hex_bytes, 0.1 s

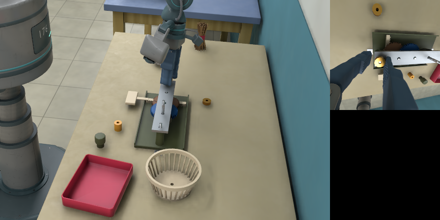R 41 690 1060, -7 98 -18, -33 -20 -92, 35. Camera 771, 3 60 80, 100 -5 0

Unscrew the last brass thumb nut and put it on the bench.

7D58128017FB77CA799D6
